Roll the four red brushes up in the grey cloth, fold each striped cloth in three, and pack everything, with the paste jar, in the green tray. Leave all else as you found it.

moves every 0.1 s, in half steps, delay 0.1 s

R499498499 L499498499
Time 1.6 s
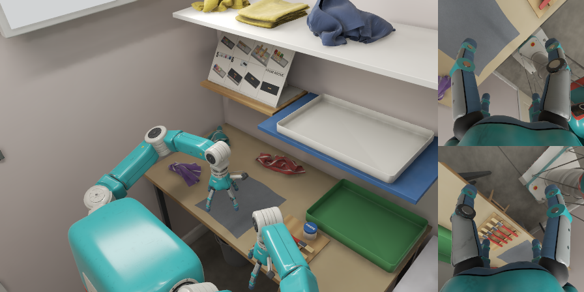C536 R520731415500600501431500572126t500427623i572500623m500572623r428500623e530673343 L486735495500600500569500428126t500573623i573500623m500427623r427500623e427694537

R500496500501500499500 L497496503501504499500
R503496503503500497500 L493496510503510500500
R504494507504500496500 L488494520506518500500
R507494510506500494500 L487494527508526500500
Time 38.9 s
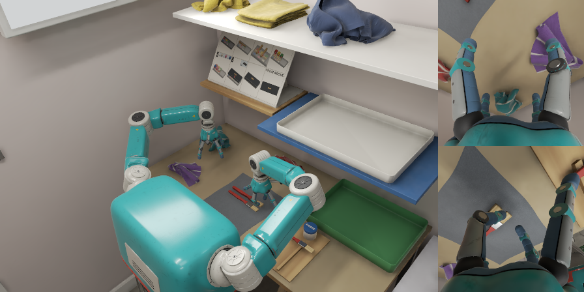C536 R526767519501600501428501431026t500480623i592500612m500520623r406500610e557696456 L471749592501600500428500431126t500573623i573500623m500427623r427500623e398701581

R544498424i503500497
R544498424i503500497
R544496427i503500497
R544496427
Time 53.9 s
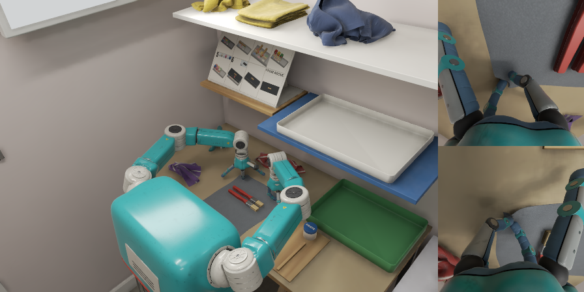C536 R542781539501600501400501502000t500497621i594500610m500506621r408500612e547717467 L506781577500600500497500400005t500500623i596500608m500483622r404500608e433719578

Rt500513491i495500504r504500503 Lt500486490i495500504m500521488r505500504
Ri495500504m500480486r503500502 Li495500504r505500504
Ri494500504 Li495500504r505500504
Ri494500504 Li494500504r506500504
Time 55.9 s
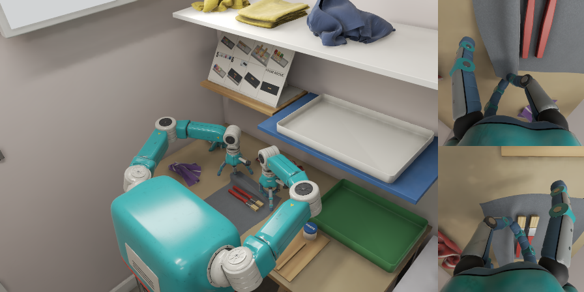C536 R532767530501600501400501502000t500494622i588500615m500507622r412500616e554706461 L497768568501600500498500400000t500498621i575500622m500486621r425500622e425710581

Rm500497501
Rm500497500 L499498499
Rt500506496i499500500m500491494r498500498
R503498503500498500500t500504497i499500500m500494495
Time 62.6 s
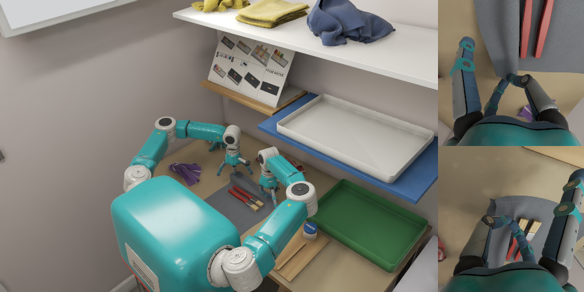C536 R533771534500600500403500474011t500485623i596500609m500510622r406500610e551710464 L497768568500600500498500400000t500498621i575500622m500486621r425500622e425710581

R515498519500478500500t500488500r497500497
R512504516501480499500t500494500
R507512510501486499500
R503520503
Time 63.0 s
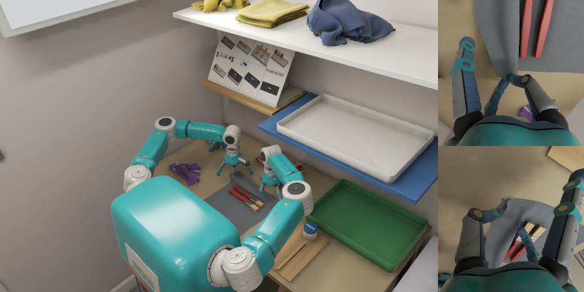C536 R536772538501600501408501460039t500474623i596500609m500526623r406500610e548711467 L497768568500600500498500400000t500498621i575500622m500486621r425500622e425710581

R500524500
R499526499500500500500
R499522499
R500520500
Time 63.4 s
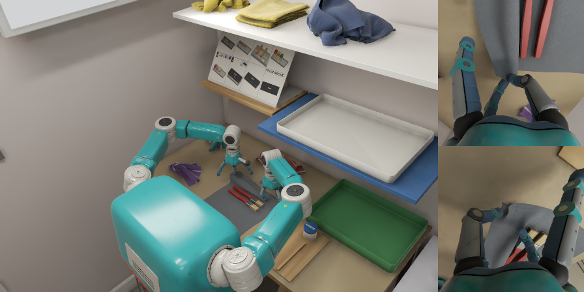C536 R536778538501600501408501460040t500473623i596500609m500527623r406500610e548715467 L497768568500600500498500400000t500498621i575500622m500486621r425500622e425710581

R500514500
R499508499
R499504499
hold
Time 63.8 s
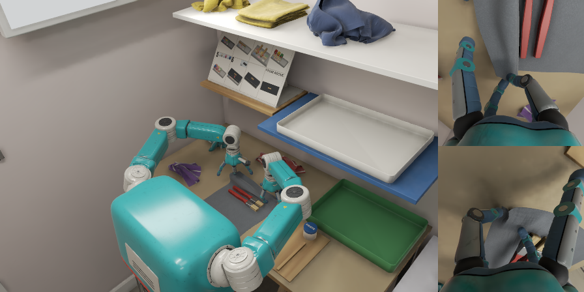C536 R536781538501600501408501460040t500473623i596500609m500526623r406500610e548716467 L497768568500600500498500400000t500498621i575500622m500486621r425500622e425710581

R499498499
hold
Rt500501501m500499501r498500498
Rt500504501m500496501
hold
Rt500506500m500495500
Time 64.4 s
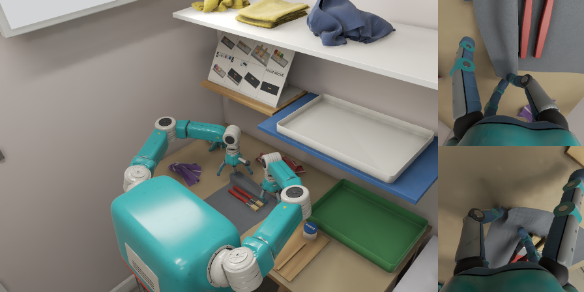C536 R536781538500600501408501460036t500476624i596500609m500525623r406500611e548716467 L497768568500600500498500400000t500498621i575500622m500486621r425500622e425710581

Rt500506500m500494500
Rt500506499m500493499
Rt500506499m500498499
Rt500506500
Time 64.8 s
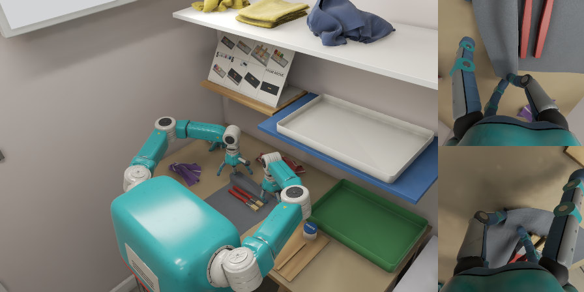C536 R536781538500600500408500460026t500482623i596500609m500522624r406500611e548716467 L497768568500600500498500400000t500498621i575500622m500486621r425500622e425710581

hold
Rt500505500
Rt500506500
hold
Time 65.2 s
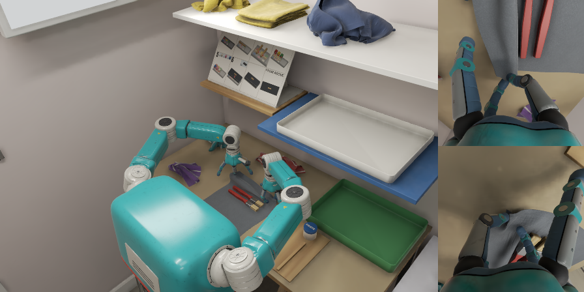C536 R537781538501600501408501460022t500488624i596500609m500523623r406500611e548716467 L497768568500600500498500400000t500498621i575500622m500486621r425500622e425710581

Rt500502499m500498500
Rt500507495i499500500m500489496r499500499
Rt500512492i497500503m500482492r501500501
Rt500513493i494500505m500481491r504500503
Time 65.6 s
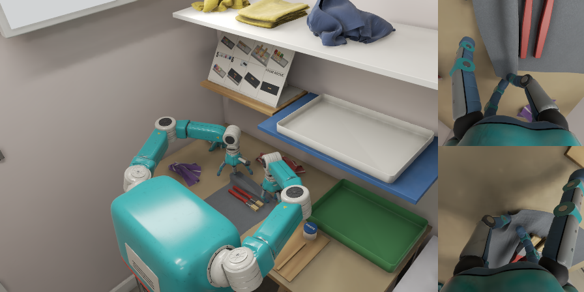C536 R536781538501600501408501460010t500493621i594500610m500517621r407500611e548716467 L497768568500600500498500400000t500498621i575500622m500486621r425500622e425710581

Rt500508496i494500505m500488494r505500504
Ri494500504r505500504
Rt500506497i495500503m500490495r506500504
Ri496500502r504500502
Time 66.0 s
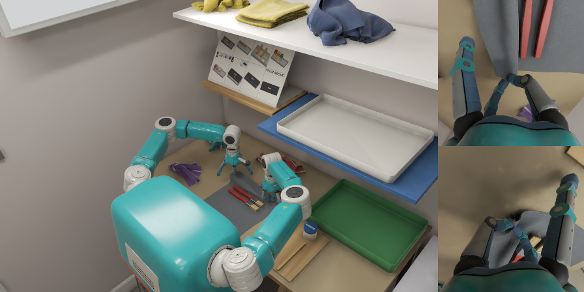C536 R536781538501600501408501460000t500498619i587500616m500511619r412500615e548716467 L497768568500600500498500400000t500498621i575500622m500486621r425500622e425710581

Rt500507496i494500503m500489494r502500501
Ri494500503r504500502
Ri494500503r506500503
Ri494500503
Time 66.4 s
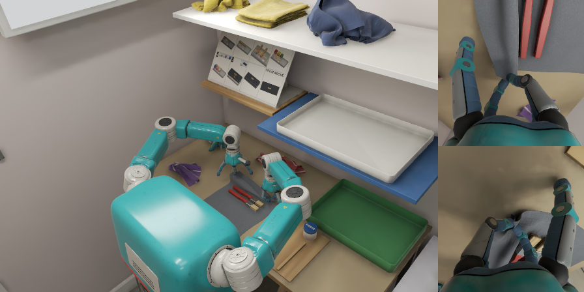C536 R536781538501600501408501460000t500499620i581500619m500511619r417500618e548716467 L497768568500600500498500400000t500498621i575500622m500486621r425500622e425710581

Rr505500503
R499492499r505500502 L497496497
R497486497 L496496496
R494478494r502500501 L494496494
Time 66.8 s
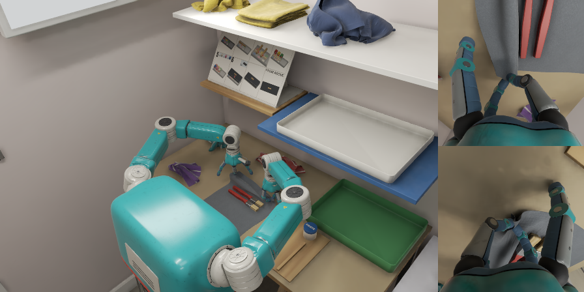C536 R536780538501600501408501460000t500499620i576500621m500511619r424500622e548716467 L497767568500600500498500400000t500498621i575500622m500486621r425500622e424710581

R495474491 L493496493
R493472490 L492498491
R490474487 L490498493
R488476484 L492498494
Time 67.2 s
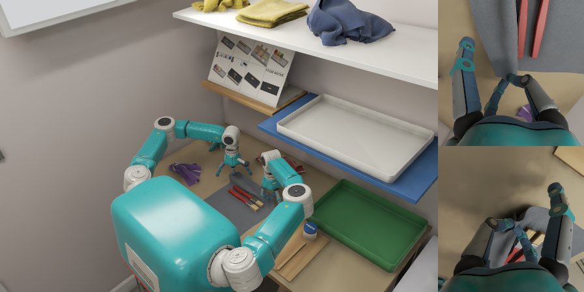C536 R535775536501600501408501460000t500499620i576500622m500511619r424500622e550712466 L496767567500600500498500400000t500498621i575500622m500486621r425500622e423710581

R488478484 L493496493
R486480483 L492498491
R485482481 L490498493
R483486480 L492498491
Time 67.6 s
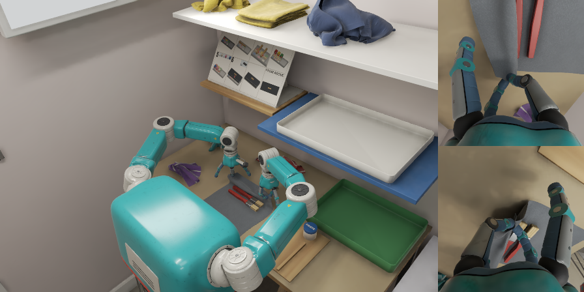C536 R532771533501600501408501460000t500499620i576500622m500511619r424500622e552709463 L494768565500600500498500400000t500498621i575500622m500486621r425500622e422710581

R481488480 L493498493
R482490481 L493498493
R483492483 L493498493
R488494487 L494498494
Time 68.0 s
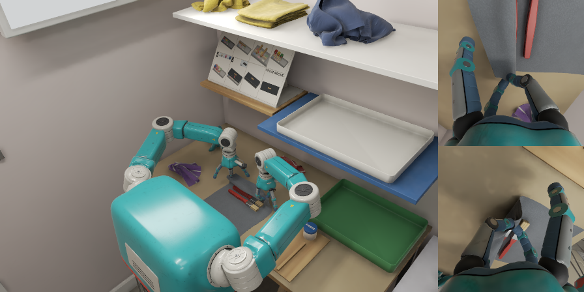C536 R529770529501600501408501460000t500499620i576500622m500511619r424500622e554708461 L493768564500600500498500400000t500498621i575500622m500486621r425500622e421710581

R490496490
R494496494
hold
hold
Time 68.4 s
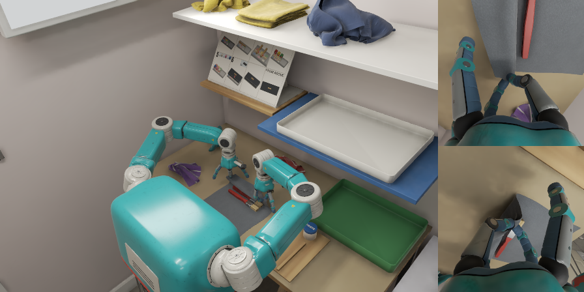C536 R527769527501600501408501460000t500499620i576500622m500511619r424500622e555707461 L492768563500600500498500400000t500498621i575500622m500486621r425500622e421710581

R494498494 L493498496
R489500491 L487500490
R486502488 L483502486
R486504486 L483504483
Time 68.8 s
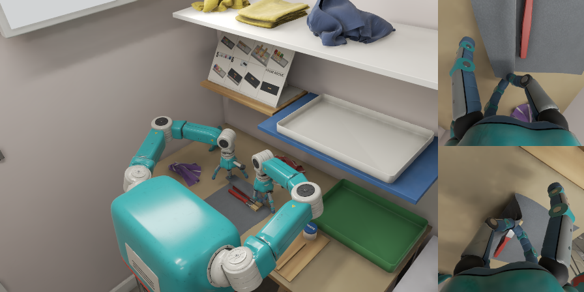C536 R526770526501600501408501460000t500499620i576500622m500511619r424500622e555707460 L491768562500600500498500400000t500498621i575500622m500486621r425500622e420710582

R485504484 L482504481
R483504483 L481504483
R483504486 L481508483
R485506487 L482510484
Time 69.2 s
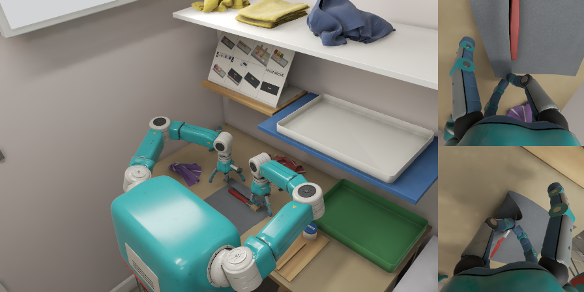C536 R523771523501600501408501460000t500499620i576500622m500511619r424500622e556708459 L487770558501600500498500400000t500498621i575500622m500486621r425500622e417711582

R486510486 L485512484
R486510486 L485512484
R486508486 L485512487
R489508488 L487510490
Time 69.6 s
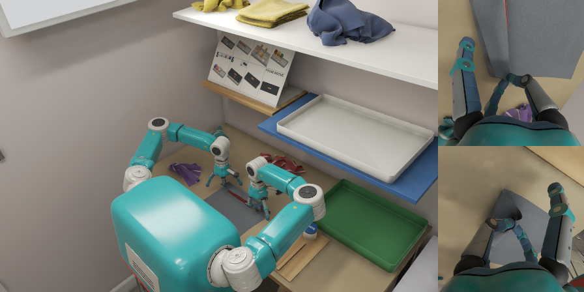C536 R520774520501600501408501460000t500499620i576500622m500511619r424500622e557709459 L484773555501600500498500400000t500498621i575500622m500486621r425500622e416712582

R492506491 L490508490
R493502496 L493504493
hold
R497498497
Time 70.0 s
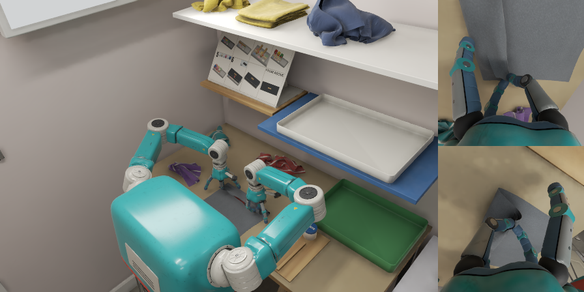C536 R518775519501600501408501460000t500499620i576500622m500511619r424500622e557709459 L482775554501600500498500400000t500498621i575500622m500486621r425500622e415713583

hold
hold
R494496497m500489494 L496498496t500487491i500500499
R492498494t500499499i505500498m500495497r495500497 L493498493t500497496i506500497m500512493r495500497
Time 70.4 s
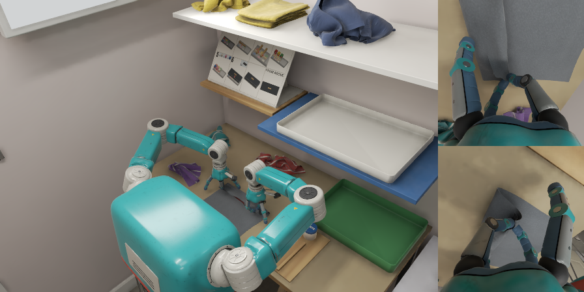C536 R518775519501600501408501460000t500499620i576500622m500511620r424500622e557709459 L482775554501600500498500400000t500498621i575500622m500486621r425500622e415713583

R492498491t500483503i514500492m500508502r486500492 L492496491t500517501i512500494m500497499r488500493
R492498491t500473504i512500493m500517504r485500491 L490496493t500529503i514500492m500486502r482500488
R492498491t500477503i511500493m500519504 L489498491t500526502i512500492m500482503r484500489
R490498493t500486501i510500492m500513502r490500492 L490498490t500518501m500486503r489500492
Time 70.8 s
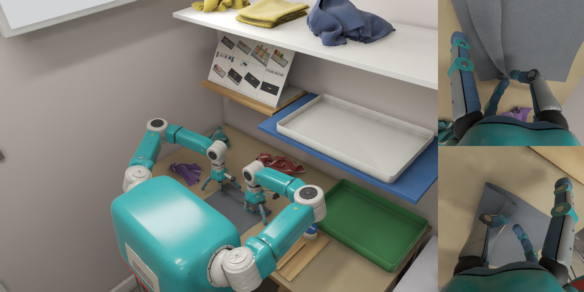C536 R516775517501600501408501460028t500479623i587500616m500520622r412500615e557709459 L480775552501600500498500400025t500518623i588500616m500480621r411500614e414713583

R492498491 L492496491t500507500i505500496
R492498491 L492496491t500503500i503500497
R492498491 L492498491i503500497
R490498490 L492498491i503500497
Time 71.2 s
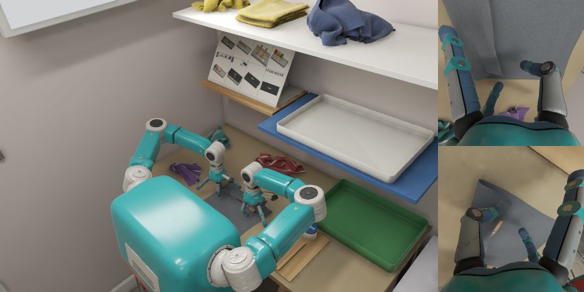C536 R515776515501600501408501460045t500471623i595500609m500529623r404500609e557709458 L478775550501600500498500400046t500529623i592500612m500470623r403500608e413713583

R492498491 L490498493i503500497
R490498493 L489498491
R486496488 L485496487
R481494483 L478492480500498500500
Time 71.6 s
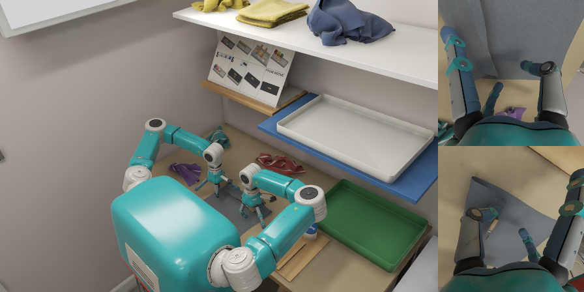C536 R513776514501600501408501460046t500470623i596500608m500530623r404500608e557709458 L477775549501600500498500400046t500530623i591500613m500470623r403500608e412712583

R478490477500496500500 L472490477500492500500
R474488473500492500500 L471488475500484500500
R478486474500486500500 L475484483500478500500
R483484477500482500500 L480482488500474500500
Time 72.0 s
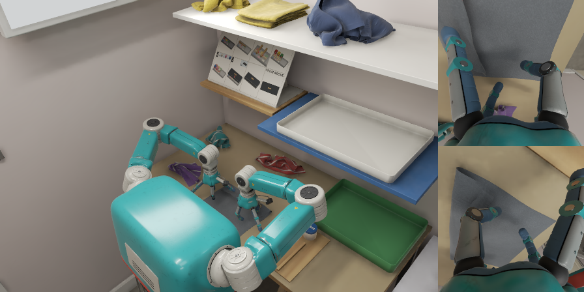C536 R508774509501600501410501456046t500470623i596500608m500530623r404500608e558707458 L471773544501600500506500400046t500530623i591500613m500470623r403500608e409711583

R486482480500480500500 L483484491500472500500e489484500
R488482481500480500500 L483484491500472500500
R486482480500478500500 L483484491500472500500
R485482481500478500500 L483484491500474500500
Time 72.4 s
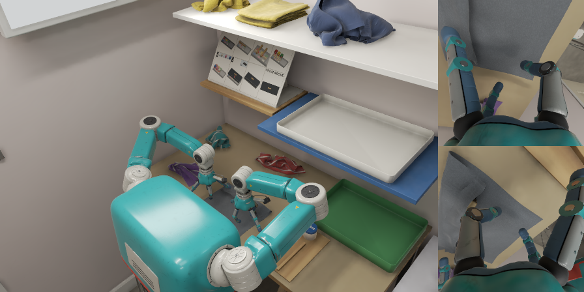C536 R505771504501600501418501443046t500470623i596500608m500530623r404500608e558705457 L467770542501600500527500404046t500530623i591500613m500470623r403500608e407708583

R486482483500480500500 L483484491500474500500
R488482481499480499500 L483484491500472500500
R489484483499482499500 L485486493500476500500
R489486486500484500500 L486486494500480500500
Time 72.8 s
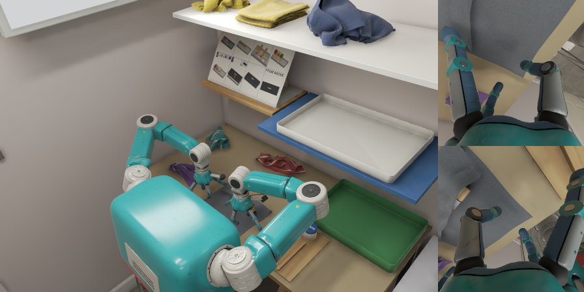C536 R502767501501600501428501431046t500470623i596500608m500530623r404500608e558703456 L464767540501600500546500411046t500530623i591500613m500470623r403500608e404706583

R492490489500488500500 L490488496500484500500
R495492491500492500500 L493492496500488500500
R496494496
hold
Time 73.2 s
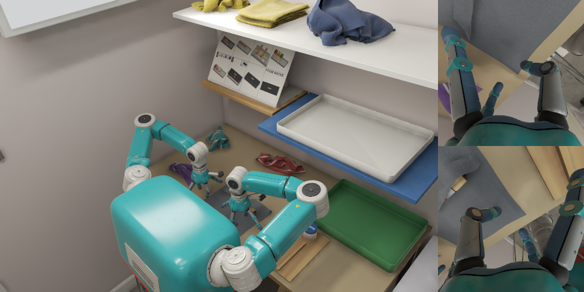C536 R501766499501600501434501425046t500470623i596500608m500530623r404500608e558702456 L462766540501600500555500417046t500530623i591500613m500470623r403500608e403705582

hold
hold
R499498499500492500500t500493500m500507500 L497500497t500507500m500493500
R496500499500484500500 L497502494500498500500
R493502498500476500500 L499504493500496500500
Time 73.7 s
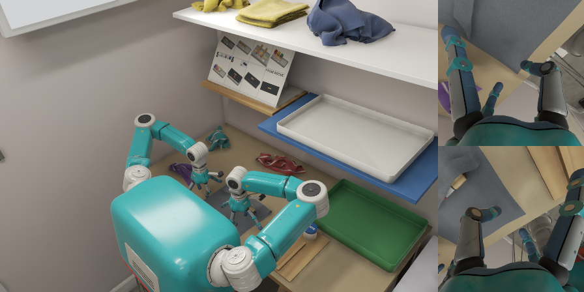C536 R501766498501600501437501422052t500467623i596500608m500533623r404500608e558702456 L462766539501600500556500417053t500533623i591500613m500467623r403500608e403706582

R490502498500470500500 L497504491500494500500
R490502498500468500500 L496504493
R490502498500468500500 L496506493500496500500
R492502500500468500500 L496506490500494500500
